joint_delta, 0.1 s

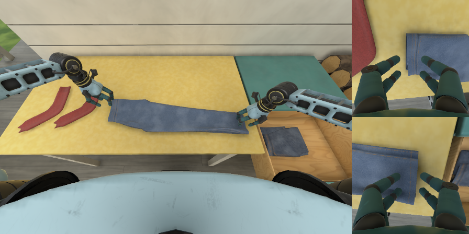R joints 76 78 -103 110 -97 63 -58, 394 -345 835, 0 10 -99, 0 -99 -10, 38, tips 18 -27 131, 19 27 131, -19 27 131, -19 -27 131. L joints 94 66 -114 93 -84 67 -65, 479 350 887, 1 -10 -100, 0 -100 10, 41, tips 19 29 131, 19 -28 131, -19 -28 131, -19 29 131. Torso joints 722. Base. Head 0 62. Camera 117 0 1402, 47 0 -88, 0 -100 0

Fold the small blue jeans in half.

R484484493484491479504499t500500500i500500501m500500500r500499501 L500500500500500500500501t500500500i500500500m500499500r500500500 B500500500
